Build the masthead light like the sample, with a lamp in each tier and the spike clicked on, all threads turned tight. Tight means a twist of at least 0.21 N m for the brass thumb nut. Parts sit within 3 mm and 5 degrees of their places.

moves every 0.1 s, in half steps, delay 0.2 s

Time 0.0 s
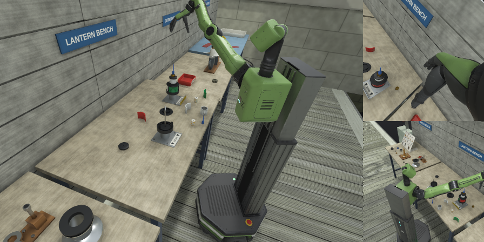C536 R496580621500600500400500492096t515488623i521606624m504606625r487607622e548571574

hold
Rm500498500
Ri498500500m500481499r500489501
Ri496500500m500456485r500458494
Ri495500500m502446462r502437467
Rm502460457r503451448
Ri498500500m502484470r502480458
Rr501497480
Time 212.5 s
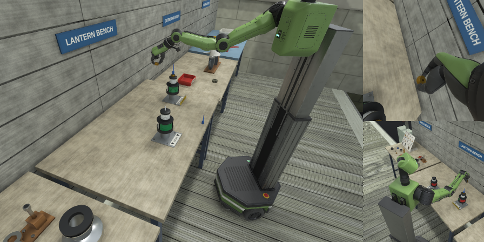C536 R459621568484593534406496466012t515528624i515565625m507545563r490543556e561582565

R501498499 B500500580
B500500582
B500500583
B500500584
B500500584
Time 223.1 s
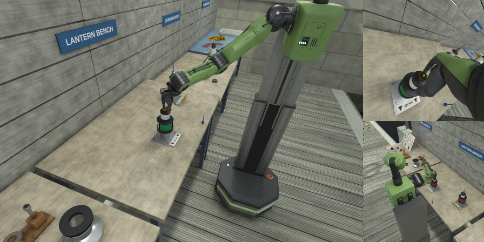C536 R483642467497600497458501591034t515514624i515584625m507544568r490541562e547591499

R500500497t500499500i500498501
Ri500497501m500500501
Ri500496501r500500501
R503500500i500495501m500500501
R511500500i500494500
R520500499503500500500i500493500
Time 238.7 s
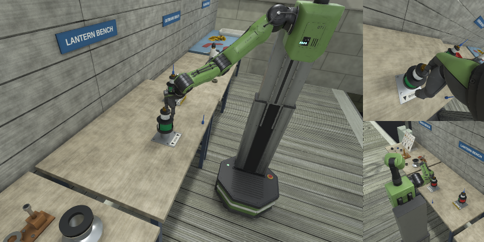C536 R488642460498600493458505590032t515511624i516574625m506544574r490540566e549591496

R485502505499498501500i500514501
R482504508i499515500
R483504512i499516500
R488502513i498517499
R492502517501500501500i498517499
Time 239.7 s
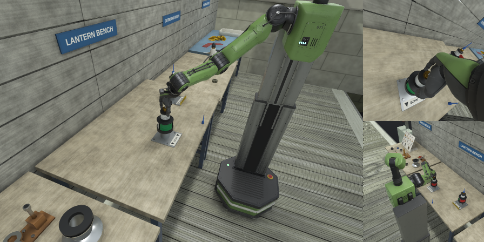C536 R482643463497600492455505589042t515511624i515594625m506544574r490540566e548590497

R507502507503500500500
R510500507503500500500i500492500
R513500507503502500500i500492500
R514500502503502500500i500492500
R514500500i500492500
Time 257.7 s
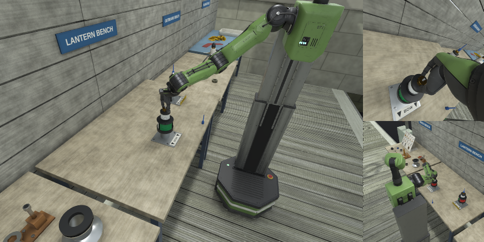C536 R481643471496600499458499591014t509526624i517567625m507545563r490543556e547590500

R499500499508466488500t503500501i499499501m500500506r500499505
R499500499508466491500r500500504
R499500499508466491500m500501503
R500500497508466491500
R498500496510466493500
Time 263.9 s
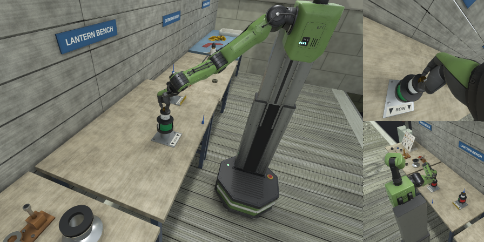C536 R480643469504600505435499576000t526542620i516562625m506545563r490543556e547591503

R526490484i507470479
R529488481t492502502i507471479
Rt491502501i507470477
Ri508467475
hold
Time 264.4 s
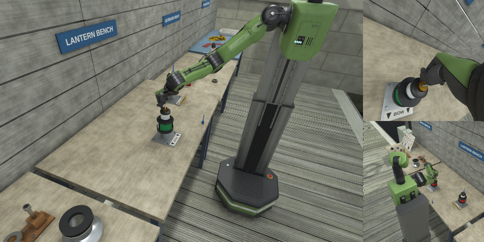C536 R478644472506600505437500577000t529568606i518548622m506545563r490543556e547591503

Rt491498503i507469477m500501498r500500499
Rt490492507i505475483r500501498
Rt490486510i503481488m500501497
R525494488t490480513i501488492r500501498
Rt489474515i498495496m500501498r500501498
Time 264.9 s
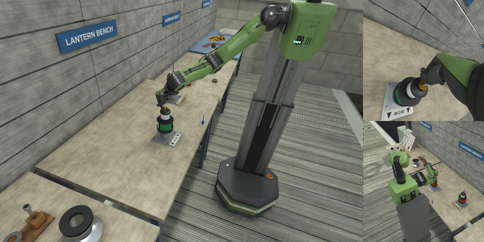C536 R478644472506600505436500577000t529567607i517549622m506546562r490544555e547591504

R518496489t485468517i493503499m500501498
Rt483468516i490505499m500499502r500500501
Rt492488505i500489496m500498505r500499504
R509502503t492490504m500499503r500498504
R497504509t491484505i500495498m500499505r500499505
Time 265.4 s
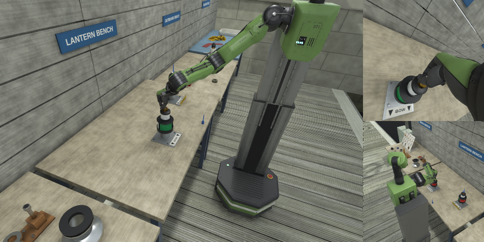C536 R479643470505600505436499577000t527551618i516561624m506546559r490544553e547591503

R492502509t490475506i498507500m500499509r500499506
R496494504t489475505i498513501m500499507r500500506
R500486500t488475505r500499505
R507474498503500500500t486476503m500500502r500498504
R510464498t486479502m500500502
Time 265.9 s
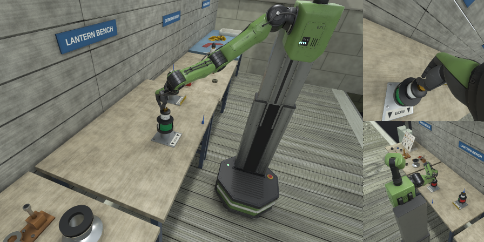C536 R477642471505600505436500577000t525539622i515566624m506543570r490542562e545589501

R506456500503500500500t493492499m500500502
R500460500t501504500m500500502
R497470500t504507500m500500502
R500480500500500500500t504506500m500500502
Rt502503500
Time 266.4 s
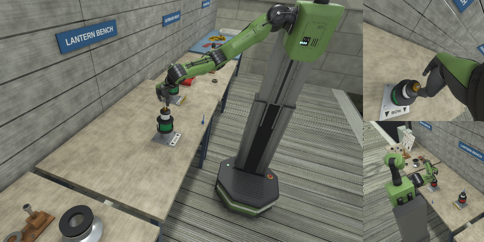C536 R478633471505600507436498577026t511516624i514571625m506543572r490540566e544587502

R503496500500500500500t501502500
hold
hold
R504502490499492501500
R512504478497484503500
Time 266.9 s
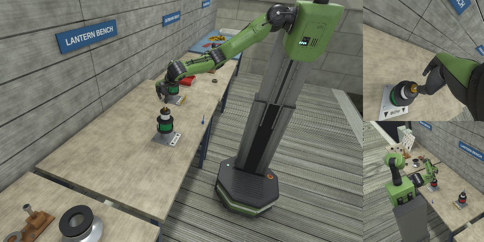C536 R478631471505600507436498577019t515523625i514571625m506543574r490540566e543586502

R521508465496474504500
R528512458495468506500
R532520456493466507500
R537528455492466506500
R541536456492466503500
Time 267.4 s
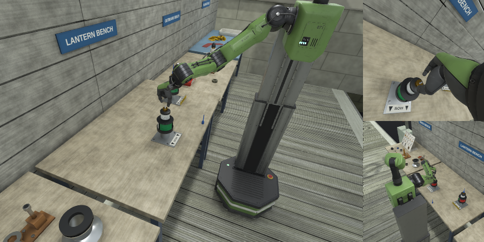C536 R481632466502600506426497567019t515523625i514571625m506543574r490540566e546591505

R544542459492466503500
R550550459490466502500
R554554460487466502500
R560558463486466500500
R565562465484468499500
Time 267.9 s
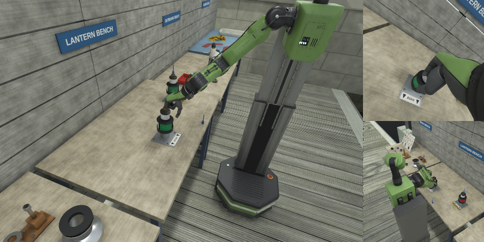C536 R492641454497600498408498540019t515523625i514571625m506543574r490540566e553599511

R573562469483470498500
R577560473481470496500
R583556476481470496500
R587552480480472495500
R591546484479472494500
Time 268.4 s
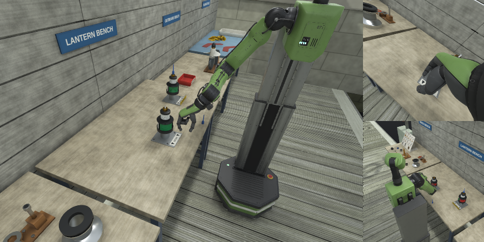C536 R511659444501598482400503508019t515523625i514571625m506543574r490540566e564608521

R594540487476474494500
R597534492476476494500
R596526497476478494500
R581516499480482495500
R559510501484488496500
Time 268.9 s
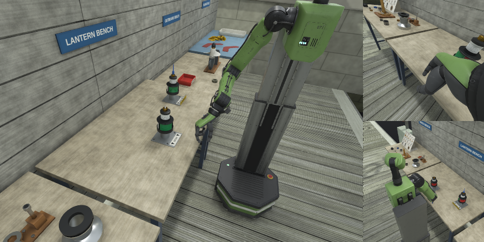C536 R536670439513592464402506481019t515523625i514571625m506543574r490540566e577615532

R533506500491494497500
hold
hold
hold
R503500500
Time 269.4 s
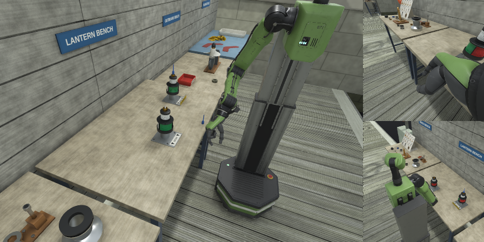C536 R549672439519587455405506471019t515523625i514571625m506543574r490540566e585616538

hold
B500500493
B500500482
R499500501 B500500467
B500500455
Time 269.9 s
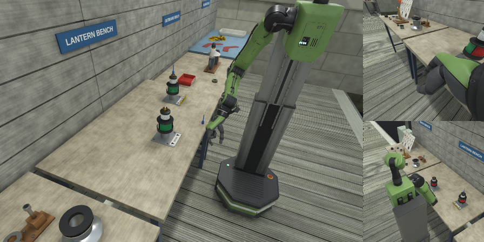C536 R549672439520587455405506471019t515523625i514571625m506543574r490540566e585616539

R499500504 B500500444
B500500436
B500500430
B500500426
B500500425
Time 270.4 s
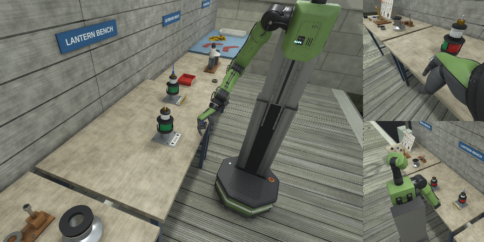C536 R536672460511587452401506489019t515523625i514571625m506543574r490540566e589616552

B500500425
B500500429
B500500434
B500500443
B500500453
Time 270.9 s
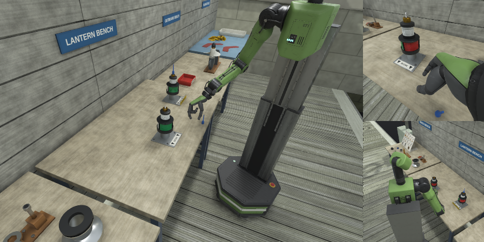C536 R524672496497587451402506517019t515523625i514571625m506543574r490540566e600616569

B500500464
R499500499 B500500477
B500500490
R498500496
hold
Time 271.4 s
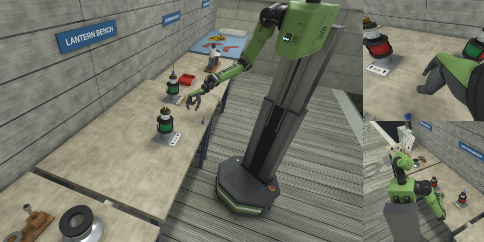C536 R522672519489587452406506533019t515523625i514571625m506543574r490540566e609616578

hold
hold
hold
R513486498497498503500
R530476498495494506500
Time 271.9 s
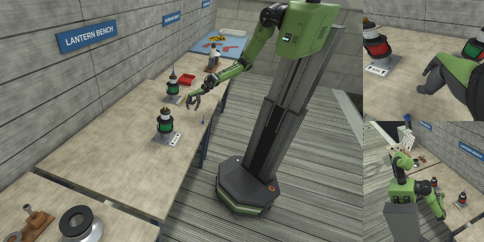C536 R521673519489587452406506533019t515523625i514571625m506543574r490540566e609616578

R551486498489488509500
R568504498485484510500
R572526499483484509500
R565542501485486508500
R547544500489492506500
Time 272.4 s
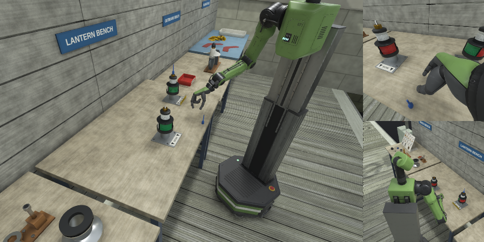C536 R529670518489584446404504526019t515523625i514571625m506543574r490540566e617614584

R530536500493496504500
R514522500496498502500
hold
R501500501
hold
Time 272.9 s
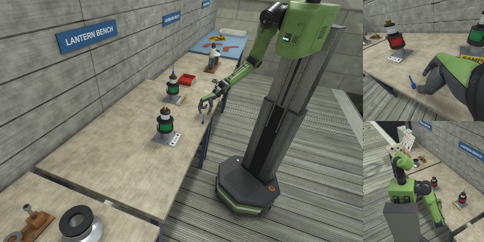C536 R542679518489577437401500517019t515523625i514571625m506543574r490540566e626613584

R499500499t500502500i500498500
R497508489t500504499i500499500
R495520479t501508498i501494499m500501498r500501498
R493532469t500501500i500501500m500501500r500501500
R493540466t500503500i500498500r500500499
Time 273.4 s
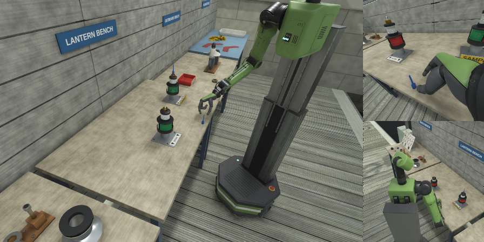C536 R542680517489577437402500517017t515525624i514571625m506543574r490540566e626614583

R496534472t499497501i499501501r500500501
R498522482t500501500i500499500
R498512490t501505499i501494499m500500498r500500499
R498506493t500498500i500499500m500500501r500500501
Rr500500501
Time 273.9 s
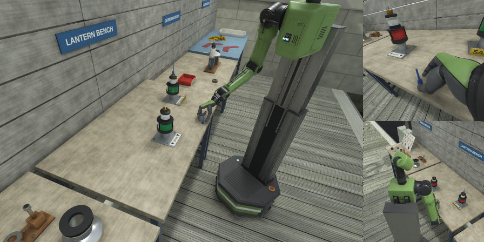C536 R541688510489577437402500517014t515528624i514570625m506544574r490540565e624618573

Rr500500501
R500500500
hold
hold
hold
hold
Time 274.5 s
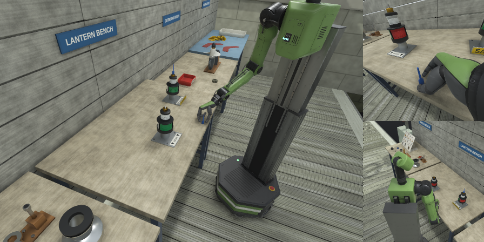C536 R540689509489577437402500517016t515526624i515569625m507544574r490540566e624619572

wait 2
R500502500t500505500i500496500
hold
R500502497i500496500
R500502497t500504500i500496500
R499502499i500496500
Rt500503500i500496500
Rt500504500i500496500
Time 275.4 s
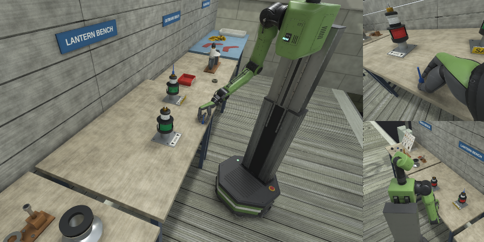C536 R540690509489577437402500517008t515531624i515564625m507544574r490540566e624619571

Ri500496500
Rt500503499i501496499m500500499
Rt500507497i501492497m500500497r500500497
Rt501511496i502489496
Rm500500497r500500497
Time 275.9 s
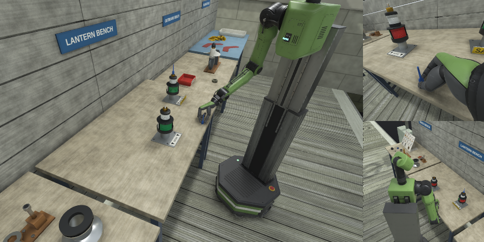C536 R540690509489577437402500517004t515533624i516561626m507544574r490540566e624619571

Rm500500497r500500497
Rm500500497r500500497
R501498499m500500497r500500497
R500488500
R499474499m500500497r500501497
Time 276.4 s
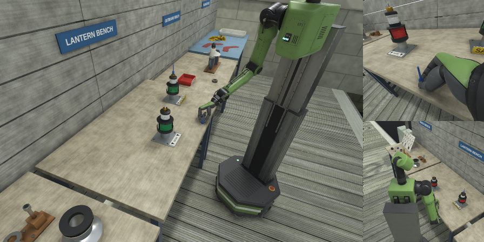C536 R540690509489577437402500517003t515534624i516560625m507544569r490541561e624619571

R490458493
R478450485500502500500m500500497r500501498
R454450470501502501500
R432450458501504501500m500501497r500501499
R425448455501504501500
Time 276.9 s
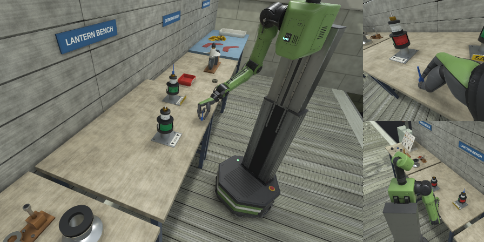C536 R537680506489577437402500518003t515534624i516560625m507544565r490542557e623618573

R425448455501504501500
R426444456501506501500
R429442459500506500500
R431440457500506500500
R431440457
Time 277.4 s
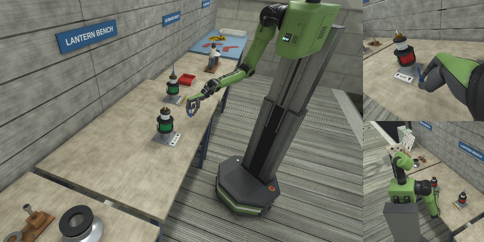C536 R518668495485577438402499522003t515534624i516560625m507545563r490543556e609621563

R431436457501504501500
R432436458500506500500
R434434460
R436432460500504500500
R439430460499504499500
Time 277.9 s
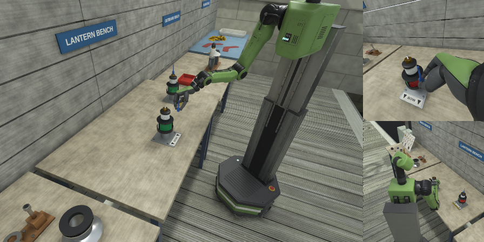C536 R498649483482577439404499527003t515534624i516560625m507545562r490543556e593619550

R442432462499504499500
R454456470
R468480478
R485496489
hold
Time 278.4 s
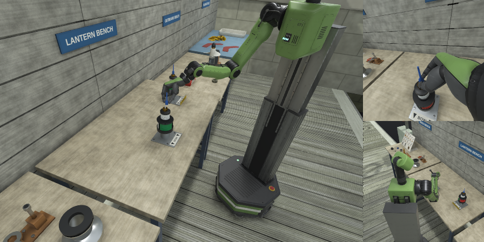C536 R483634473481577439404500530003t515534624i516560625m507545562r490543556e577612537

R501500501499502501500
hold
R500500500500500500500
hold
R500504500t502511497r500501499
R500508500
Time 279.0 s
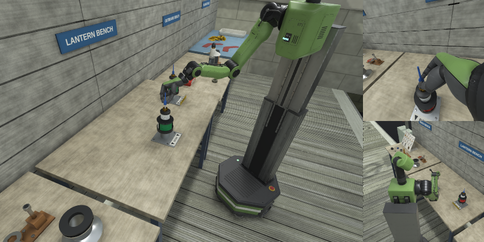C536 R482634472481577439405500530003t515534624i516560625m507545562r490543556e576611535

R501510499
R501510499
R500512500
R500512500
R500508500
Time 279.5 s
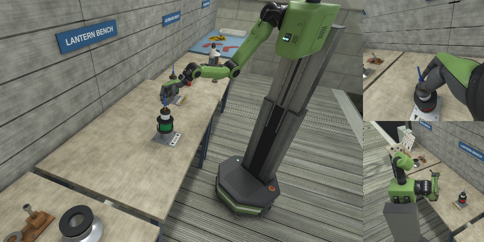C536 R482636472481577439404500529003t516534624i516560625m507545562r490544556e576611535

hold
hold
Rt501510497
Rt501505499i501495499
R501498501t500499500i500501500
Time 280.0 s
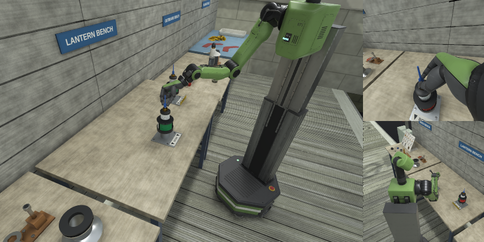C536 R482637472481577439404500529003t516534624i516560625m507545562r490544556e576611535

Rt500498500i500502500
Rt500497500i500503500
R500498500t500497500i499503500
R500496503t500494500i499506500m500499503r500499503
R502490507m500499504r500497506
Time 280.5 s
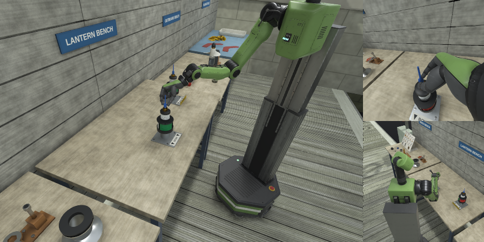C536 R482637472481577439404500529008t516531624i516563625m507545562r490544556e576611535

R503482514503502500500t500496500m500499508r500497507
R507470525503504500500m499499507r500498506
R510458534503504503500r500500504
R512456534502504504500r500500503
R514462526503504503500m500500502
